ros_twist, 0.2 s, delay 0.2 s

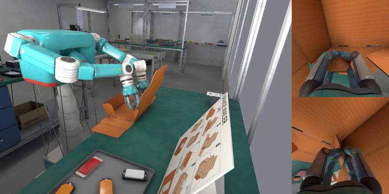R 562 -65 63, 35 -14 -93, 94 2 35, 4, tips 0 -7 121, 9 0 123, 0 10 123, -8 0 122. L 542 139 46, 18 8 -98, -74 -65 -19, 1, tips 0 6 122, 7 0 123, 0 -8 122, -8 0 122. Base. Camera 933 -836 475, -34 86 -37, 92 39 5

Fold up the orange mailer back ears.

right_twist: {linear: {x: 0.000, y: 0.000, z: 0.000}, angular: {x: 0.00, y: 0.00, z: 0.00}}
right_gripper: {position: 0.000}
right_thumb: {thumb_x: 0.000, thumb_y: 0.000, thumb_z: 0.000}
right_index: {index_x: 0.000, index_y: 0.000, index_z: -0.005}
right_middle: {middle_x: 0.000, middle_y: -0.001, middle_z: -0.005}
right_ring: {ring_x: -0.005, ring_y: 0.000, ring_z: 0.004}
left_twist: {linear: {x: -0.003, y: 0.000, z: 0.002}, angular: {x: 0.00, y: 0.00, z: 0.00}}
left_gripper: {position: 0.000}
left_thumb: {thumb_x: 0.000, thumb_y: 0.000, thumb_z: 0.000}
left_index: {index_x: 0.000, index_y: 0.000, index_z: 0.000}
left_middle: {middle_x: 0.000, middle_y: 0.000, middle_z: 0.000}
left_ring: {ring_x: 0.000, ring_y: 0.000, ring_z: 0.000}
cmd_vel: {linear: {x: 0.000, y: 0.000}, angular: {z: 0.00}}
